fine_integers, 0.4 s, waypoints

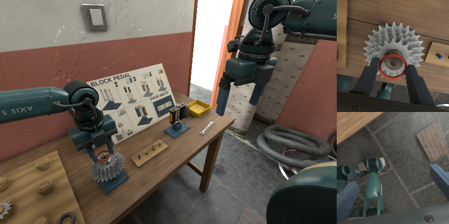R 335 -345 304, 0 0 -100, 0 -100 0, 110. L 476 25 137, 0 1 -100, 29 -96 -1, 41. Base. Camera 110 -37 507, 75 -34 -56, -41 -91 0
33506,-34467,30369,31411,-10,-6,11000,47575,2508,13701,-30998,-4670,-65,4143,0,0,0

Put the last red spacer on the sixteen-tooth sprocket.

33495,-34443,30400,31415,-9,-1,11000,47681,2301,12907,-31036,-4676,-116,3170,-7,11,1
